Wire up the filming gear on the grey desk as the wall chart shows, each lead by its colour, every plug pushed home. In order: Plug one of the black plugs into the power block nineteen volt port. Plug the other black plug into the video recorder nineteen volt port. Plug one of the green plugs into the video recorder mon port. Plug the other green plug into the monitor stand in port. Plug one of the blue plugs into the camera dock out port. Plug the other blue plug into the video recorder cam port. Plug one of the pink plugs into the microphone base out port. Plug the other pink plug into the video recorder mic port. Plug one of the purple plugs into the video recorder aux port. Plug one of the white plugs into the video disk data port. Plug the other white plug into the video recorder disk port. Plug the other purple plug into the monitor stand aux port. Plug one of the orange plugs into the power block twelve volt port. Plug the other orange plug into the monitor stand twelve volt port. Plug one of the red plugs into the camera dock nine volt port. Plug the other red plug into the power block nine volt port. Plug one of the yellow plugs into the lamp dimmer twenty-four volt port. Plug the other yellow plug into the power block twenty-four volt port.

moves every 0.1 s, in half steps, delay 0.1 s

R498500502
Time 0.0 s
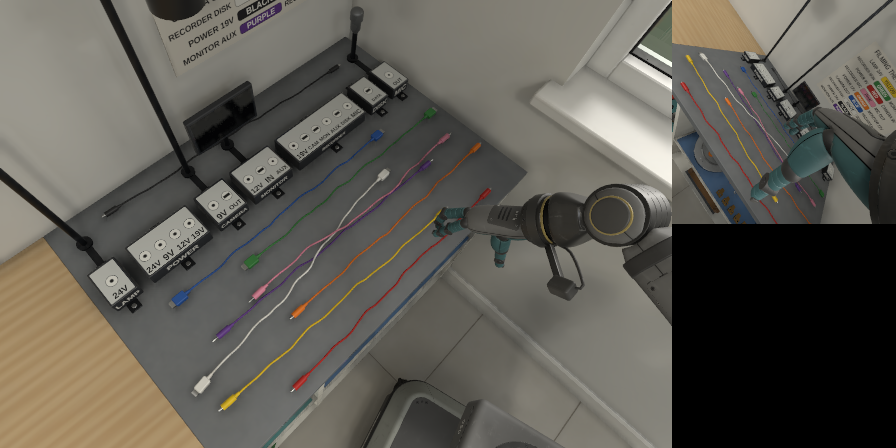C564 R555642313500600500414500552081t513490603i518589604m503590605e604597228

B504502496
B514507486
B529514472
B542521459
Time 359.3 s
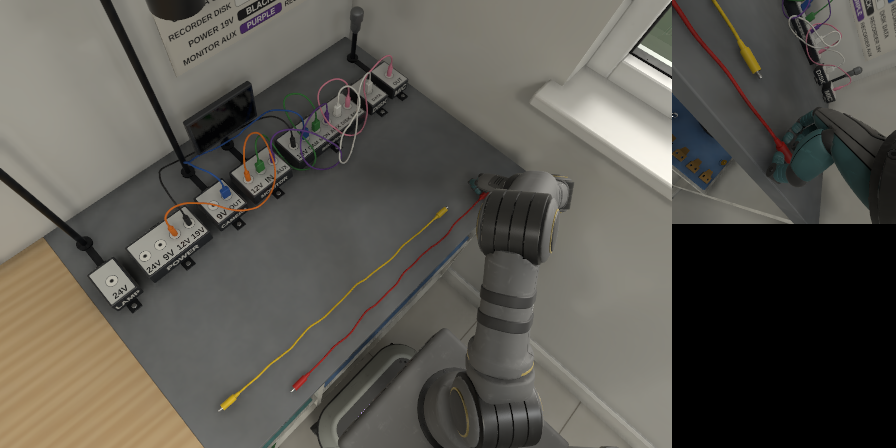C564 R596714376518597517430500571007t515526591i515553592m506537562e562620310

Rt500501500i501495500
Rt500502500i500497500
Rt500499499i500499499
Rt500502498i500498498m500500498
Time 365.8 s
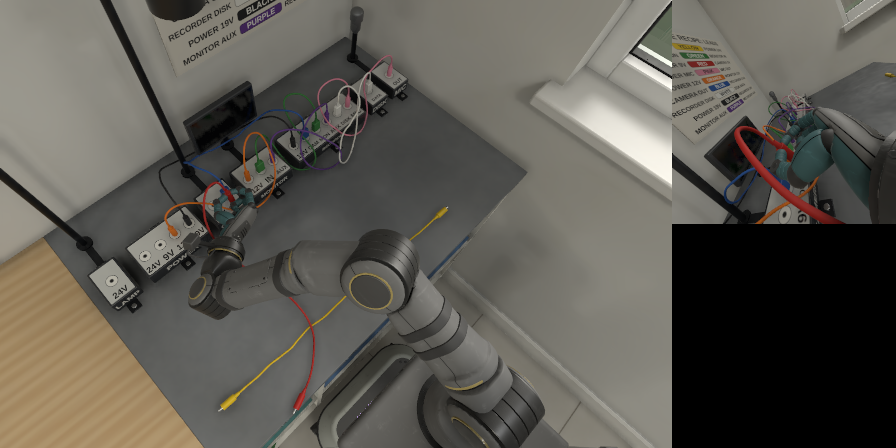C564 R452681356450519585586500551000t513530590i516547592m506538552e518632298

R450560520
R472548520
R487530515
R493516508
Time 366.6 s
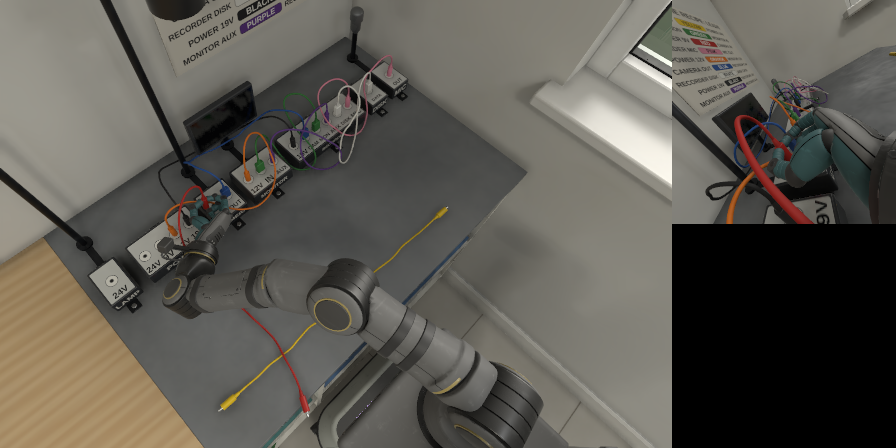C564 R440693359450519585586501551001t517529590i516546592m506538552e509648295

hold
hold
hold
hold
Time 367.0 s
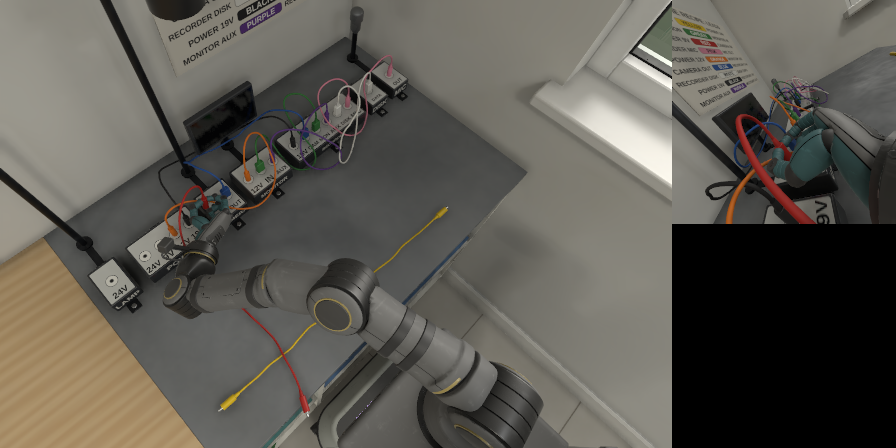C564 R440693359450519585586500551001t517529590i516546592m506538552e509648295

hold
R504498502
hold
Rt501523486i505479482
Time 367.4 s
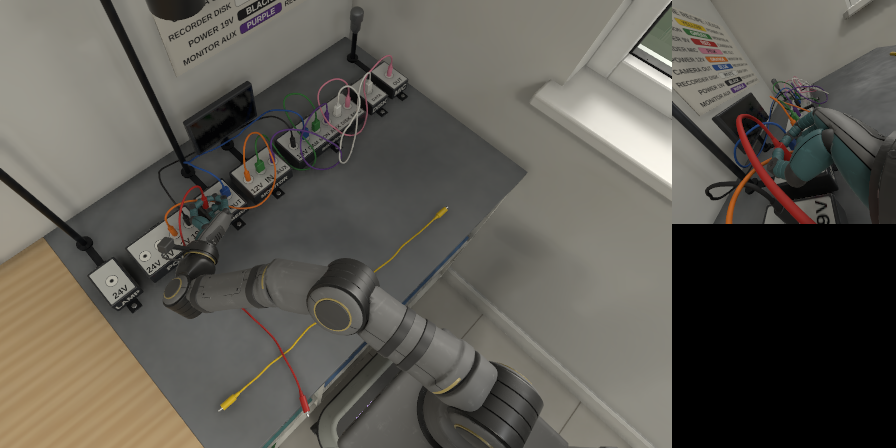C564 R440693359450519585586500551001t517529590i516546591m506538552e509648295

hold
hold
hold
hold
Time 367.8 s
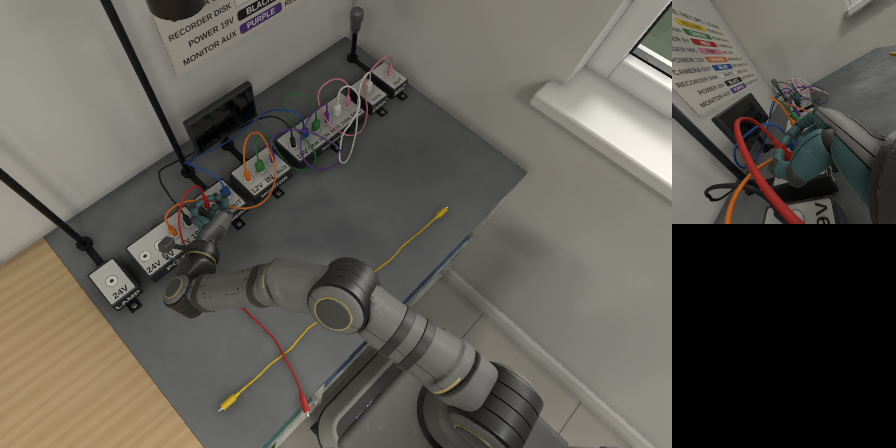C564 R441693359450519585586500551001t516529591i516546592m506538552e509648295

hold
R502508506506500500500
R503516512514500499500
R503524518520498500500
R504524520522498500500
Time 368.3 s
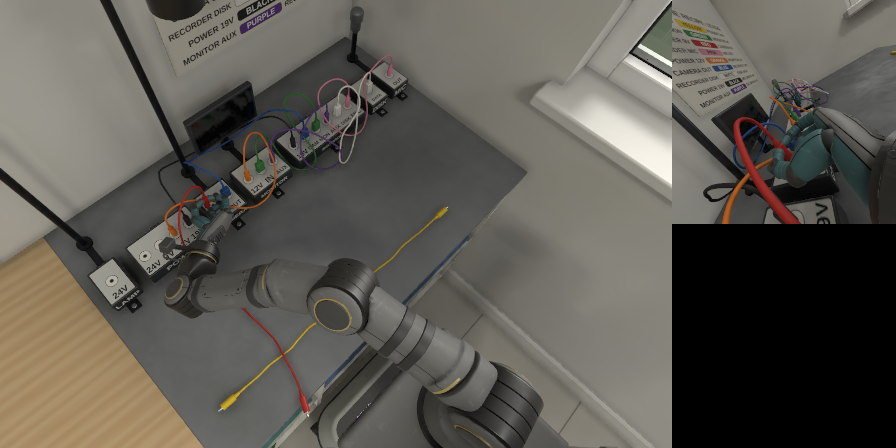C564 R441693360450518585586499551001t516529591i516546592m506538552e508649295

R505522518516498499500
R505518514
R503512514
R503510512
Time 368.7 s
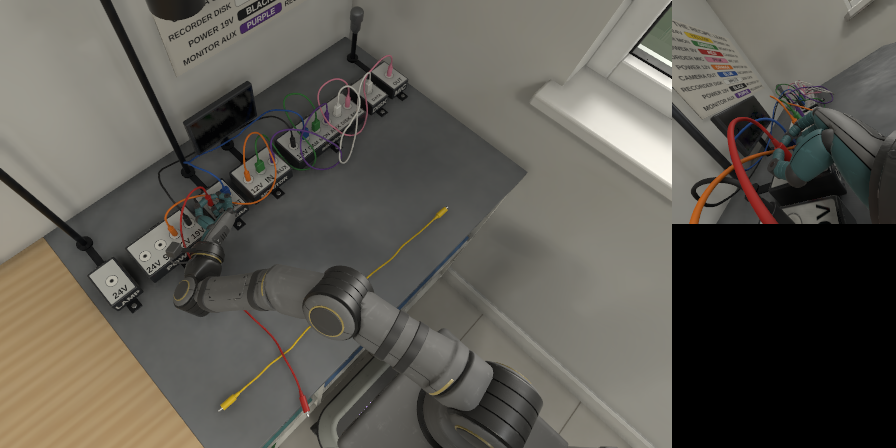C564 R441697362450510586586494551001t516529591i516546592m506538552e507655295

R503506512
R503506510
R502506504t502524484i505478483
R502508502
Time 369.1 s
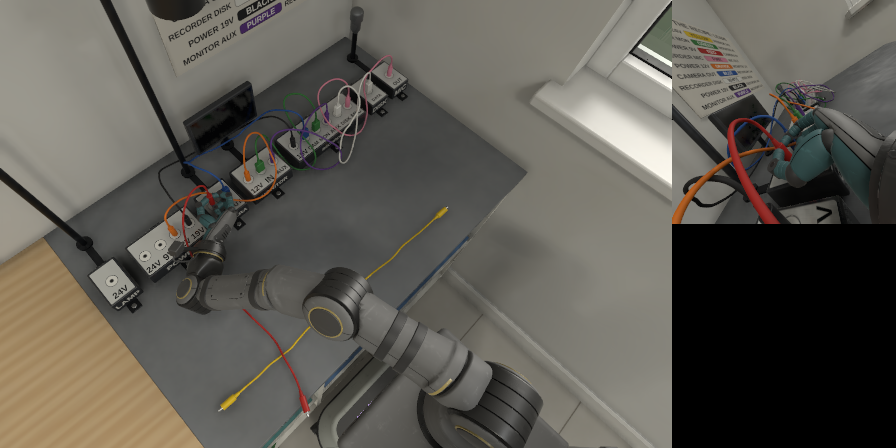C564 R441698364449509586586494551001t516529591i516546592m506538552e507657295

R500512500
R500514500
hold
hold
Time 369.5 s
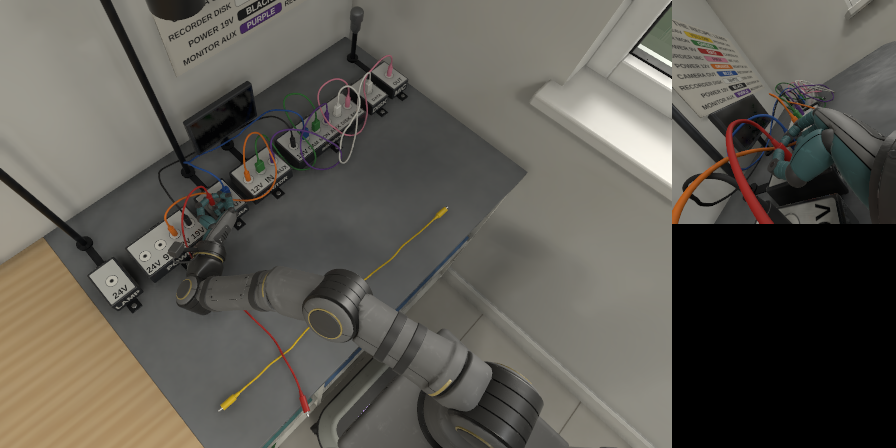C564 R441698363450509586586493551001t516529591i516546592m506538552e507658294

hold
R502514502496498498500
R502520502494498498500
R504522500492498495500
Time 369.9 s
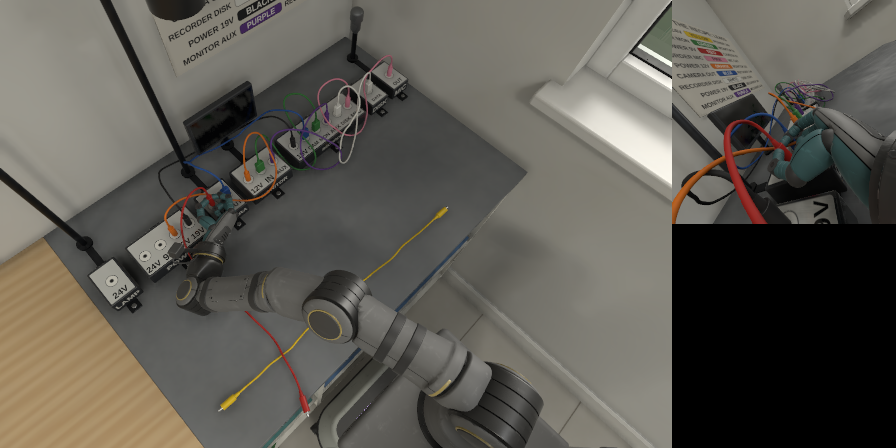C564 R441699363450509586586493551001t516529591i516546592m506538552e507658294

R504524500490500495500
R502522502
Rt502524483i505478481
hold
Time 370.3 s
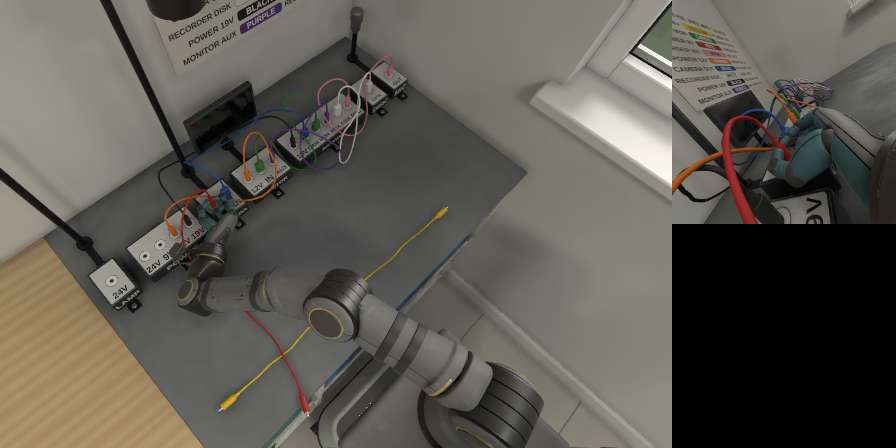C564 R442700363450513585585493551001t517529591i516546593m506538552e507658295

hold
hold
R500506502t501523485i504480483m500500501
R502498500t499514492i502489491m500499504
R502492502t498502498i500501497m500499506
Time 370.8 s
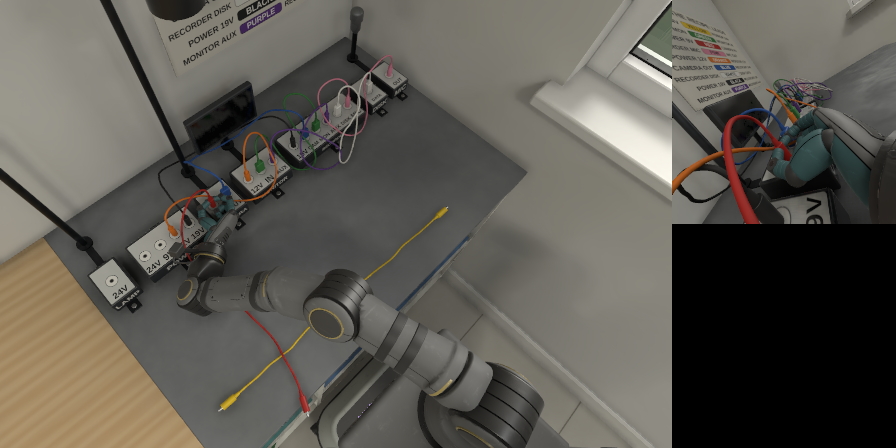C564 R442701363450514585586493551001t517529591i516546593m506538553e507658295

R502488502t498498500i499506499m500498507
R502480502t498498500i499506500m499499506
R502474502m499500505
R502476502t499499500i499504501
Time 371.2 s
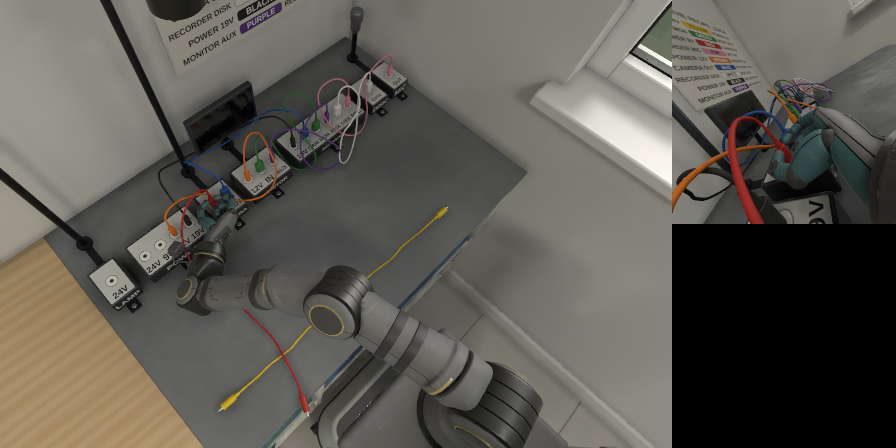C564 R442699363450514585585493552005t515526591i515552591m505536561e508656295

Ri499501500
Ri500499500
Rt500501500
hold
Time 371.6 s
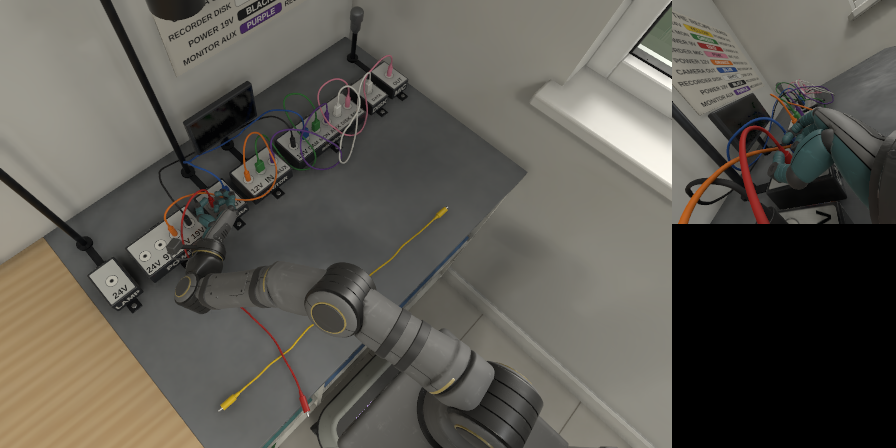C564 R442697363450514585585494552006t514526591i515553592m505537563e508653295

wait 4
R511494485t500495500i499504500
R521486468
R536470447
R547456434500496500500
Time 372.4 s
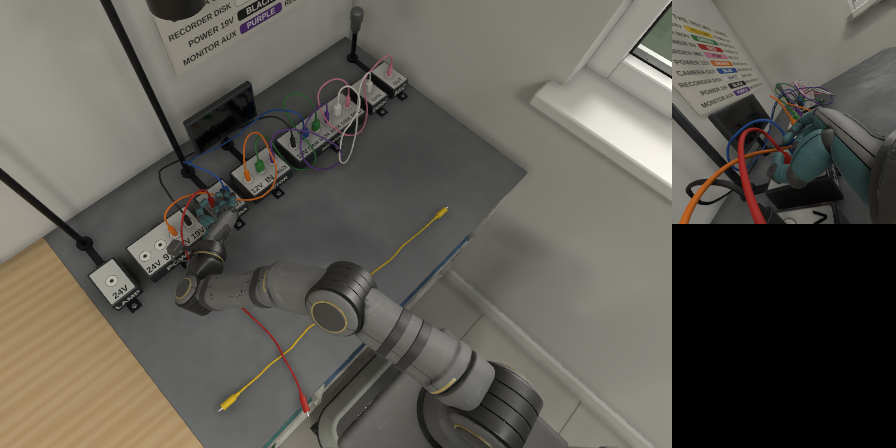C564 R442696362449514585585494552010t514524591i514555592m505537563e508651296

R552442432504484498500
R553436436510470495500
R554436448515458493500
R553444458517452491500
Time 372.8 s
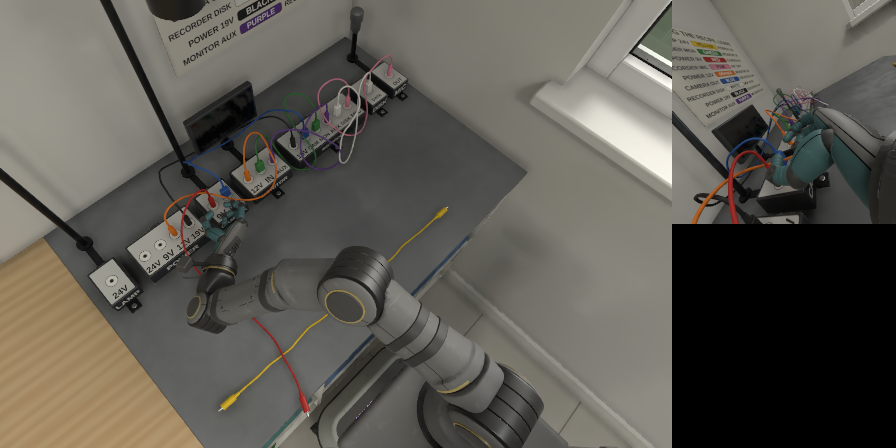C564 R449689351444513582582492557012t514522591i514557592m505537563e513637296

R555454466519448489500
R554466472519448487500e560428497
R554476478519450487500
R552484482519450485500
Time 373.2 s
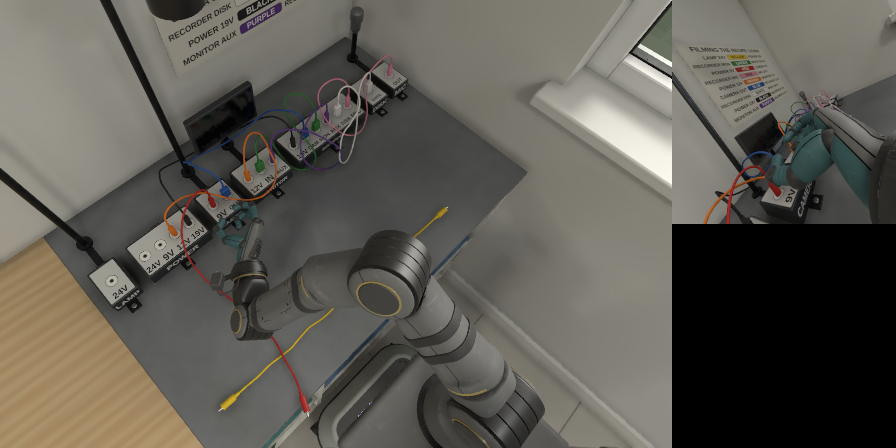C564 R456681345426510566564482575012t514522591i514557592m505537563e523622295

R547488486519450485500
R545492488521450484500
R543494489521450484500
R543496489521450484500
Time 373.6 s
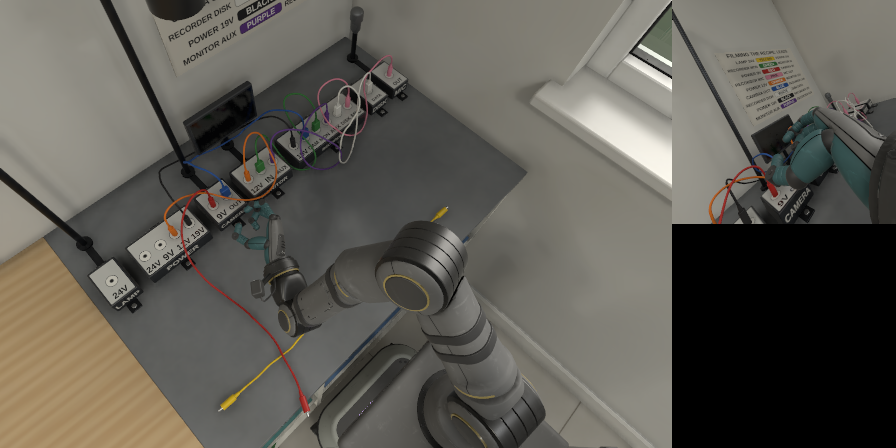C564 R463679341412510546541470586012t514522591i514557592m505537563e530615294

R541496491520450481500
R539496493520452481500
R537498495520452479500
R537500495522452480500
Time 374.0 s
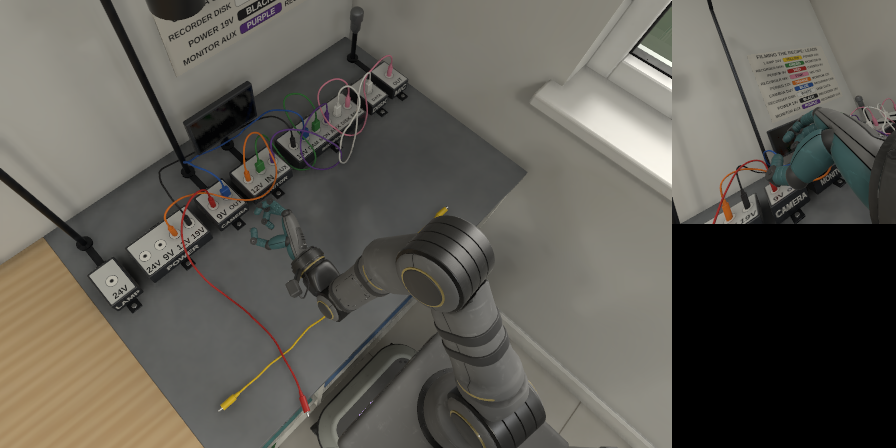C564 R469678339404515523515457589012t514522591i514557592m505537563e536612294

R535500495522452478500
R535500495522452478500
R533498495520452475500
R533498495520452475500
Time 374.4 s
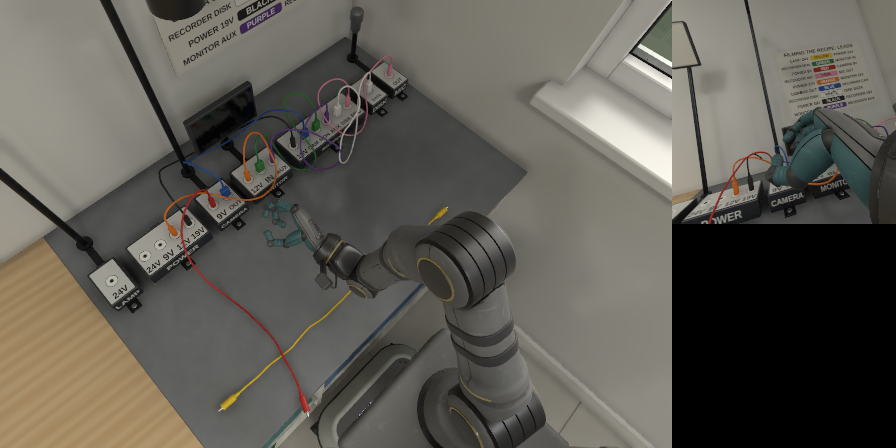C564 R474678337403525502488448584012t514522591i514557592m505537563e540610295

R533498495520452474500
R531498494520452474500
R531498494520454474500
R531498494520454474500
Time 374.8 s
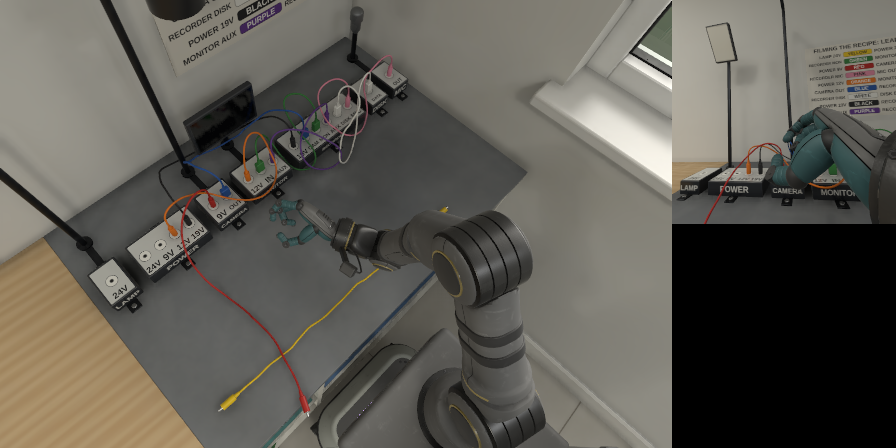C564 R479679336409538482461443572012t514522591i514557592m505537563e544608295

R531498494518454471500
R531498494518454471500
R531498494516454469500
R531498492516454469500
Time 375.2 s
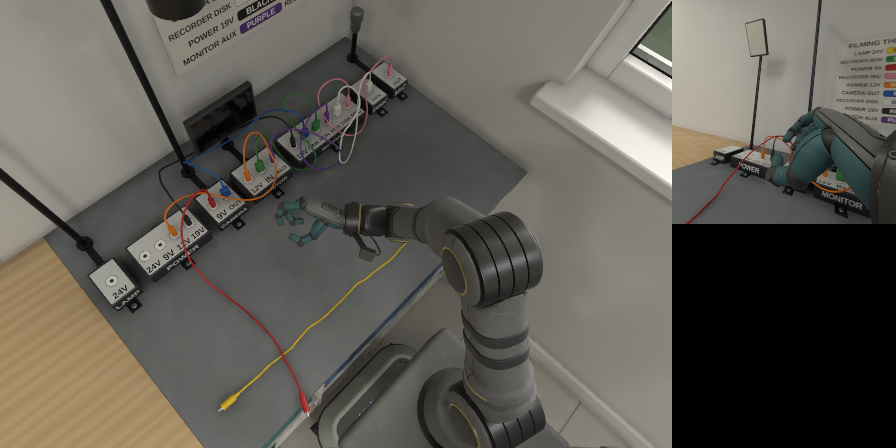C564 R483679334422553466438444554012t514522591i514557592m505537563e546607294

R531498492516456469500
R531498490516456469500
R531498490514456469500
R533498491512454469500
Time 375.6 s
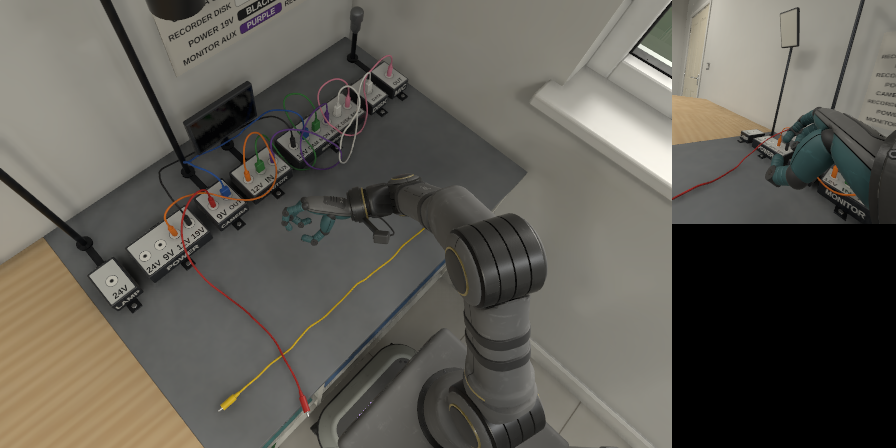C564 R489679332441567455419451533012t514522591i514557592m505537563e547607293

R535498489513454467500
R537500487511454467500
R541500485511456467500
R543500485511456467500
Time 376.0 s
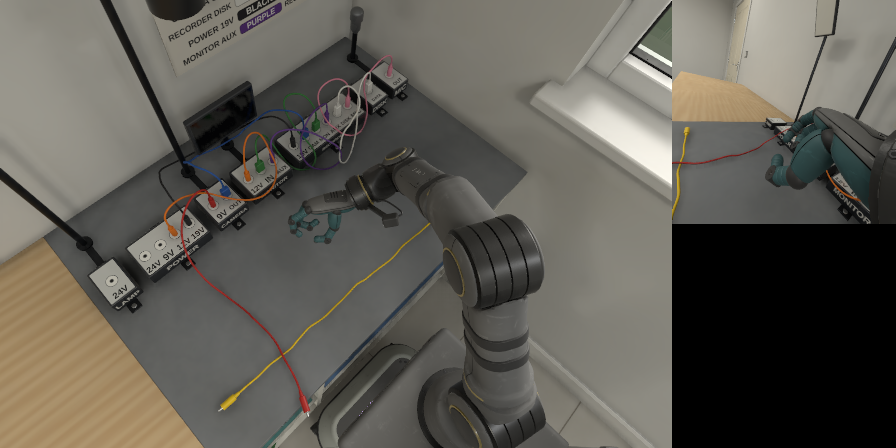C564 R494679330465578449407465509012t514522591i514557592m505537563e546607293

R550500482509456467500
R556500482507456466500
R562502479505456466500
R564502477505460468500
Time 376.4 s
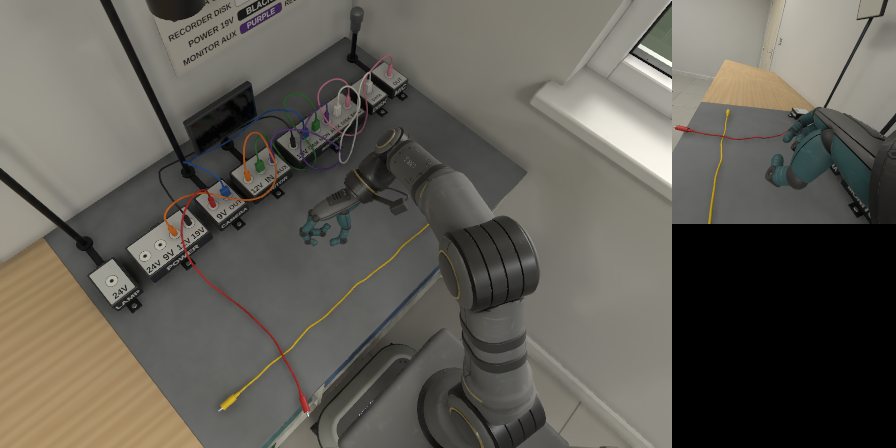C564 R502680328491585448403481486012t514522591i514557592m505537563e545607292

R562504477502464472500
R556502480502472478500
R537502487501480484500
R521500494
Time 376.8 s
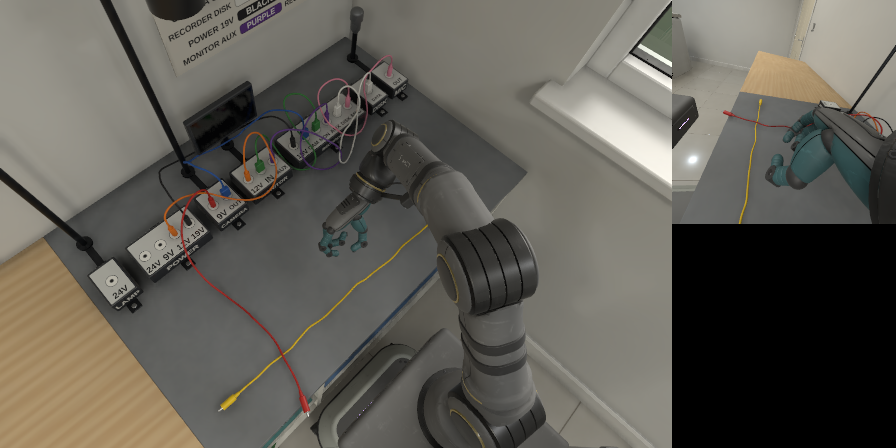C564 R512680324514585450406496467012t514522591i514557592m505537563e544606291

hold
hold
hold
B500501500
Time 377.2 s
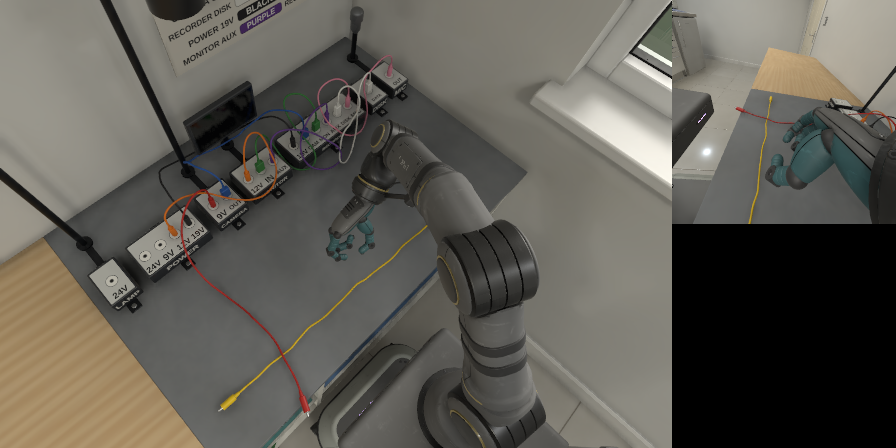C564 R515680323520585451407500463012t514522591i514557592m505537563e544606291

B498507500
B494518500
B488532500
B484545500
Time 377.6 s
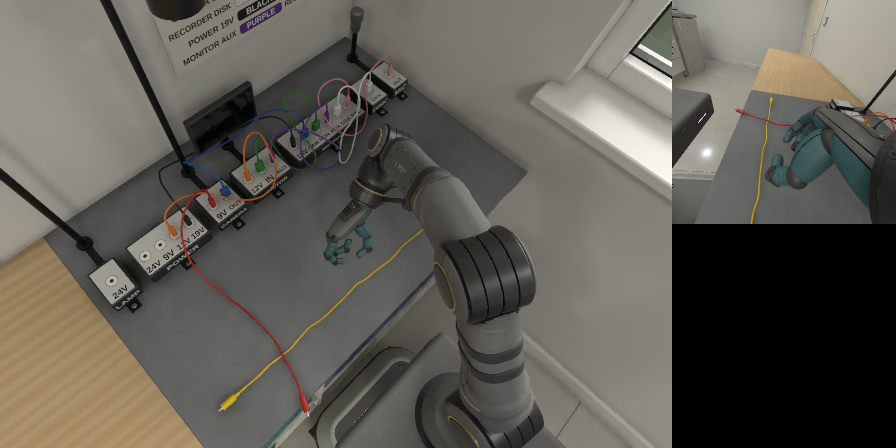C564 R513680320520585450407500463012t514522591i514557592m505537563e542606288

B481555501
B479561501
B478563500
B478562500
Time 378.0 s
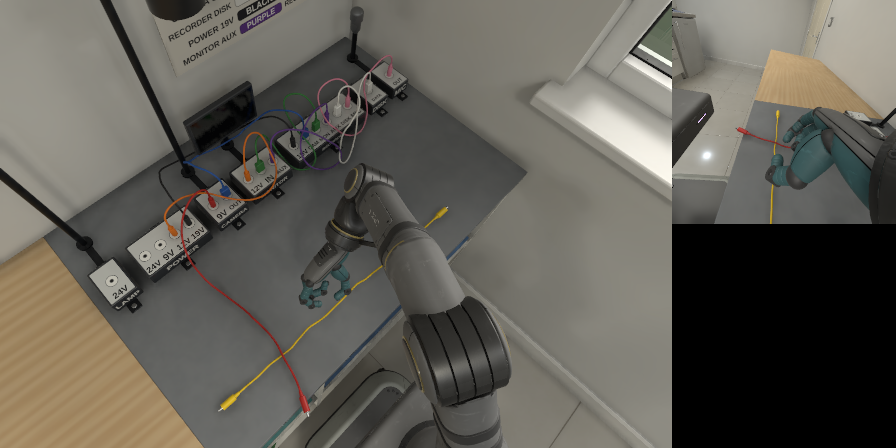C564 R503680298520585451407500463012t514522591i514557592m505537563e533606269

B479558500
B482550501
B486540501
B491527500
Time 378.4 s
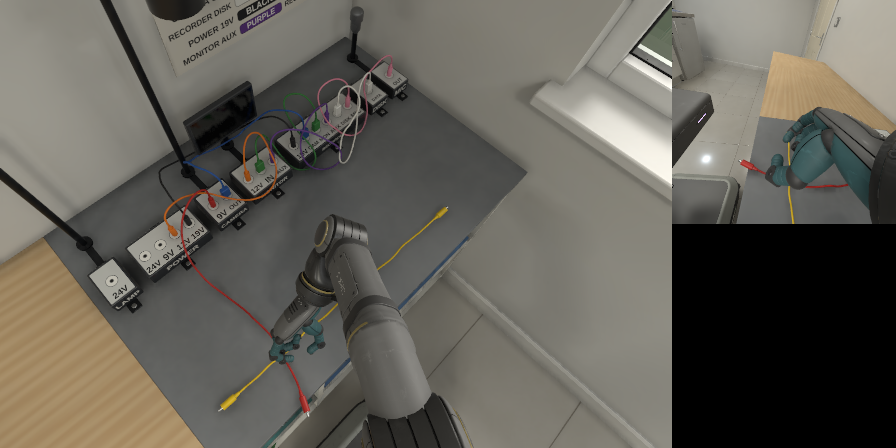C564 R492680277520585451407500463012t514522591i514557592m505537563e522606247

B495513500
hold
hold
hold
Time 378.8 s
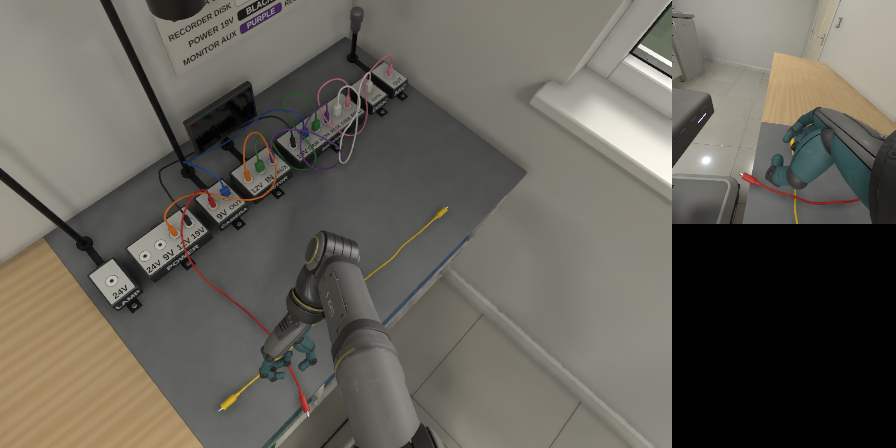C564 R490680273520585451407500463012t514522591i514557592m505537563e519606240

hold
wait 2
R500514500
R500532500
R502556502
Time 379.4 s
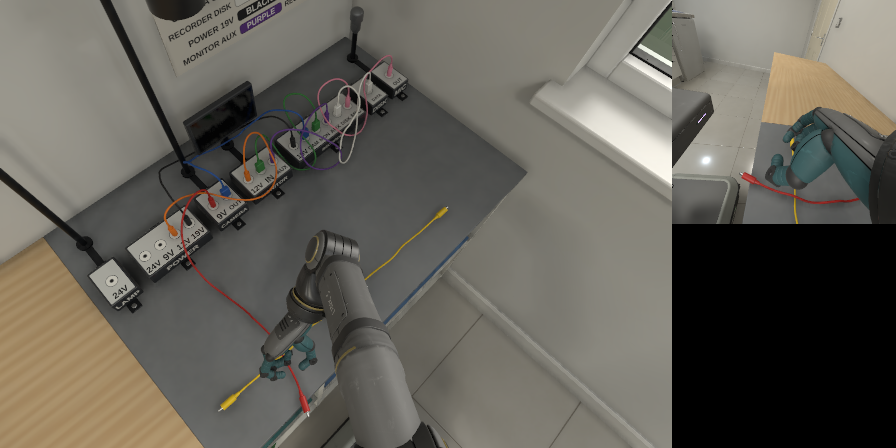C564 R490680272520585451407500463012t514522591i514557592m505537563e519606240

R502574502
R502582502
R502582500
R502570500
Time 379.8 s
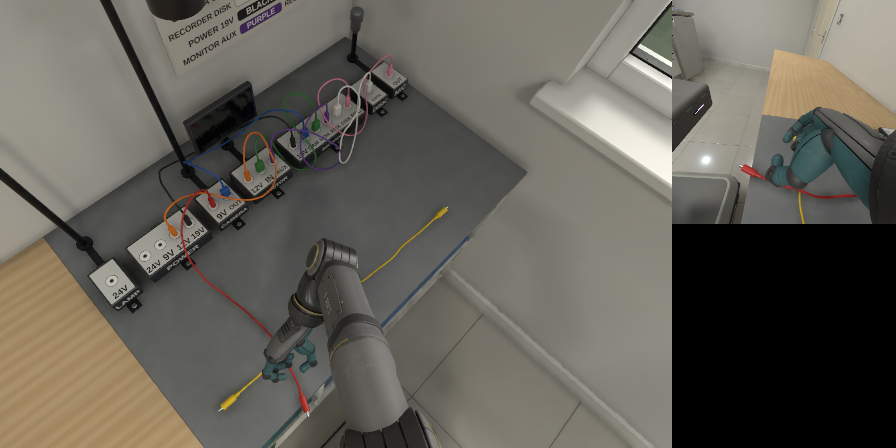C564 R490690273520585451407500463012t514522591i514557592m505537563e517609244

R502556500
R500534500
R500518502
hold
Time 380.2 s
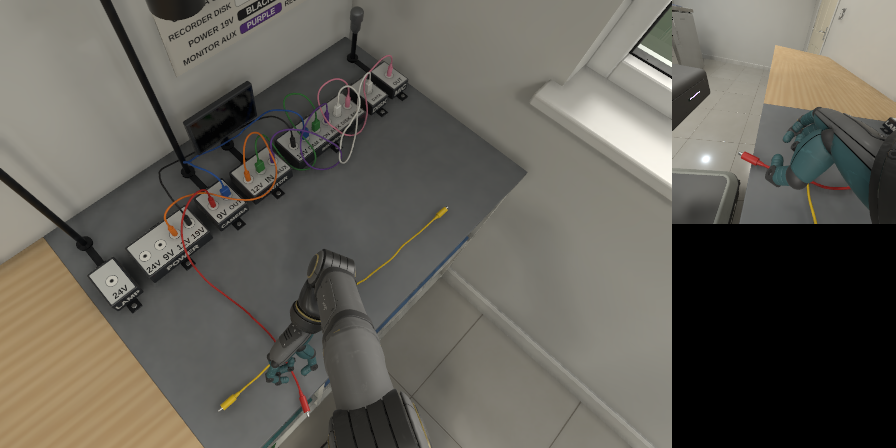C564 R490700273520585451407500463012t514522591i514557592m505537563e515613248

hold
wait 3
R503508492
R507518485
R512532473
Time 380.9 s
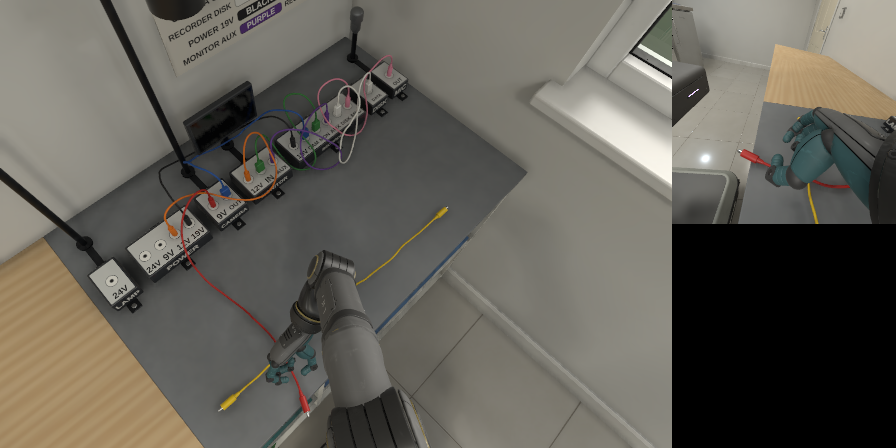C564 R490700273520585451407500463012t514522591i514557592m505537563e514613248

R515540467
R515546465
R515546467
R512544473
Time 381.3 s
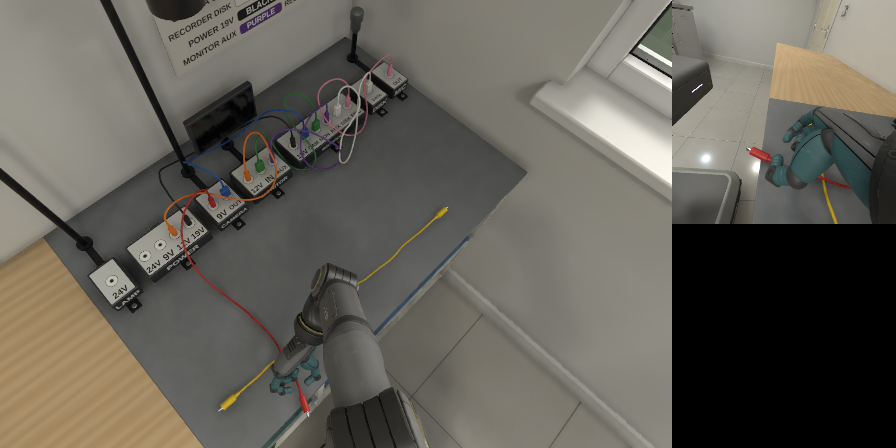C564 R492706268520585451407500463012t514522591i514557592m505537563e514613248

R510538481
R505532488
R502524494
R500516498
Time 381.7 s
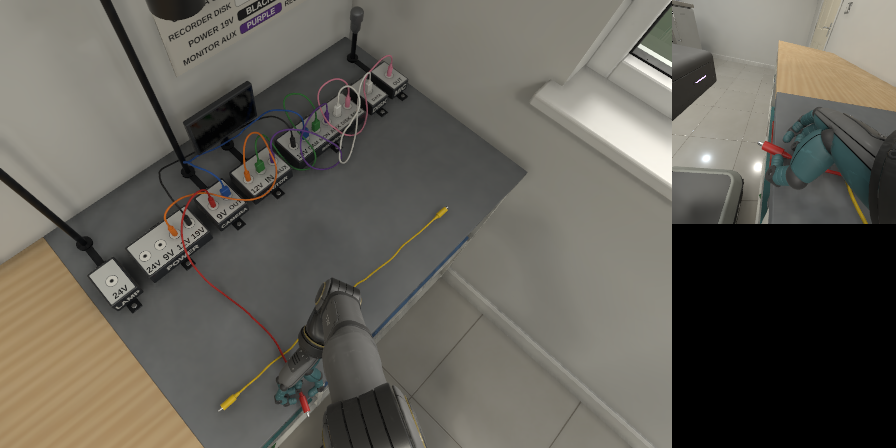C564 R494712265520585451407500463012t514522591i514557592m505537563e513615249

hold
hold
hold
hold
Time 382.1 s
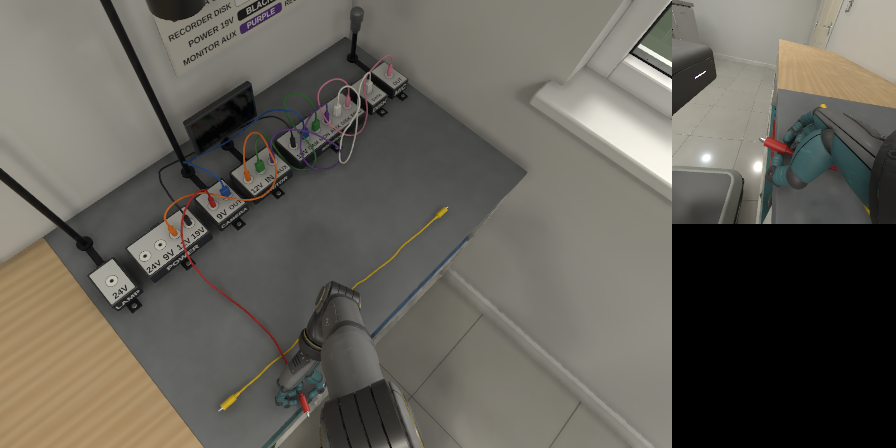C564 R494714264520585451407500463012t514522591i514557592m505537563e513616250

Rt500504500i500496500
Rt501505500i501495500
Ri501494500
Rt500503500i501494500
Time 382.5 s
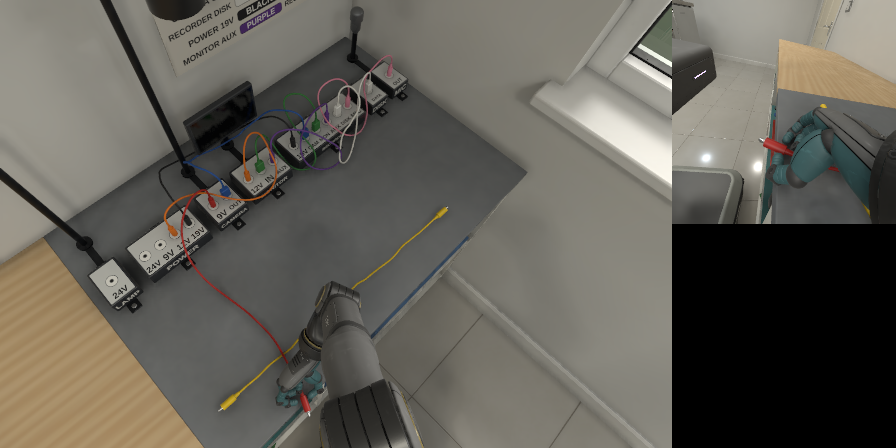C564 R494714264520585451407500463008t514524591i514554592m505537563e513616250

Ri501494500
Ri501494500
Rt500498499i500499499
Rt500501498i500498497m500500498
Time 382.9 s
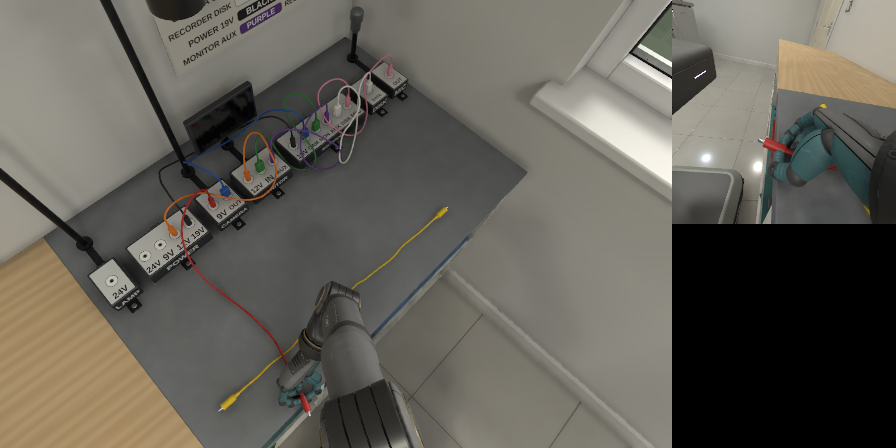C564 R494714264520585451407500463003t515527591i516548593m505537563e513616250

R500498500t500503498i500497497m500500497
R500492500
R500484500m500500497
R500470502t501504499i501497499
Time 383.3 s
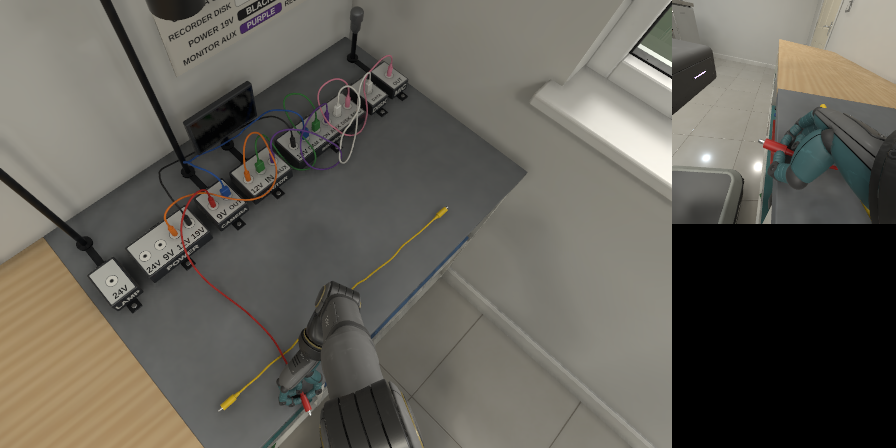C564 R494714264520585451407500463003t514527590i515548591m505537560e513616250

R500454502m500500497
R502428502
R502410500i500496499m500500497
R502406500
